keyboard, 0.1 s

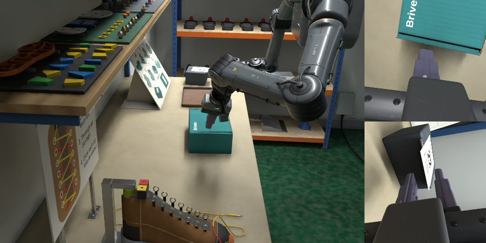R 204 659 2153, -98 16 15, -16 -99 2, 30. L 104 603 1317, -19 89 40, 98 20 2, 0. Base. Camera 739, 1 41 91, 100 -1 0

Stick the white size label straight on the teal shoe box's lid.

R> a8 f1 w1
